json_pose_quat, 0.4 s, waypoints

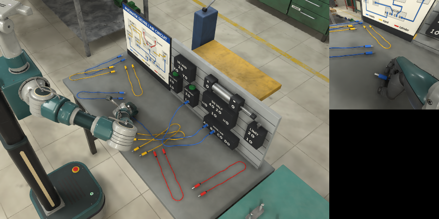R 441 -94 -4, -13 41 -90, 96 28 -1, 11, tips 18 29 106, 18 65 108, 6 43 74, -10 40 66, -22 39 60. Base. Camera -71 -1120 1277, 41 53 -74, 79 -61 0
{"arm": {"position": [0.441, -0.094, -0.004], "rotation": [0.179, -0.584, -0.781, -0.127], "gripper": 0.011, "thumb": [0.018, 0.029, 0.106], "index": [0.018, 0.065, 0.108], "middle": [0.006, 0.043, 0.074], "ring": [-0.010, 0.040, 0.066], "little": [-0.022, 0.039, 0.060]}, "base": [0.000, 0.000, 0.000]}

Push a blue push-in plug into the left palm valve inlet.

{"arm": {"position": [0.440, -0.095, -0.004], "rotation": [0.180, -0.584, -0.781, -0.126], "gripper": 0.004, "thumb": [0.018, 0.034, 0.106], "index": [0.018, 0.060, 0.108], "ring": [-0.010, 0.041, 0.067], "little": [-0.021, 0.039, 0.060]}}
